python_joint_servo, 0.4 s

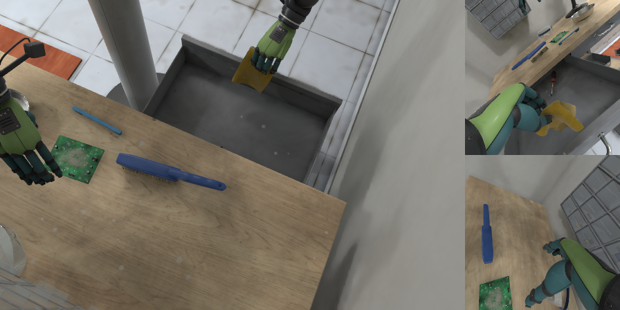R joints 78 33 -60 101 61 -85 36, 588 -80 1125, 0 0 -100, 91 41 0, 96, tips 15 -12 123, 21 106 124, 4 106 125, -13 107 122, -28 104 102. L joints -49 47 49 123 96 -67 -45, 294 414 937, 5 -14 -99, -76 64 -13, 3, tips 19 -34 126, 22 -55 124, 4 -50 120, -12 -55 122, -28 -57 109. Camera 905 225 1872, -34 8 -93, 10 99 5
right.servo_j([1.360, 0.572, -1.055, 1.760, 1.064, -1.476, 0.627])
right.gripper.move(0.096)
right.move_thumb(0.015, -0.012, 0.123)
right.move_index(0.021, 0.106, 0.124)
right.move_middle(0.004, 0.106, 0.125)
right.move_ring(-0.013, 0.107, 0.122)
right.move_little(-0.028, 0.104, 0.102)
left.servo_j([-0.856, 0.820, 0.852, 2.151, 1.682, -1.176, -0.789])
left.gripper.move(0.003)
left.move_thumb(0.019, -0.034, 0.126)
left.move_index(0.022, -0.055, 0.124)
left.move_middle(0.004, -0.050, 0.120)
left.move_ring(-0.012, -0.055, 0.122)
left.move_little(-0.028, -0.057, 0.109)

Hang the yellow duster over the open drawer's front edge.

left.servo_j([-0.861, 0.628, 0.954, 2.194, 1.529, -1.362, -0.898])
left.gripper.move(0.000)
left.move_thumb(0.020, -0.047, 0.121)
left.move_index(0.021, -0.045, 0.120)
left.move_middle(0.004, -0.047, 0.118)
left.move_little(-0.027, -0.057, 0.109)
